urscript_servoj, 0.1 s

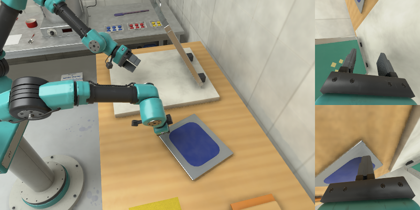R joints -6 62 49 -2 53 -1, 868 -167 62, 27 33 -90, -13 94 31, 0. L joints -11 36 102 2 -10 55, 752 148 162, 78 -34 -53, -41 36 -84, 55. Camera 798 -706 784, 5 68 -73, 100 -8 0
servoj([-0.1007, 1.0902, 0.8529, -0.0283, 0.9291, -0.0220]) # right
rq_move(255) # right
servoj([-0.1836, 0.6226, 1.7852, 0.0360, -0.1793, 0.9620]) # left
rq_move(106) # left

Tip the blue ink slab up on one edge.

servoj([-0.0931, 1.1151, 0.8488, -0.0268, 0.9037, -0.0312]) # right
rq_move(254) # right
servoj([-0.1924, 0.6295, 1.8191, 0.0587, -0.3283, 1.0611]) # left
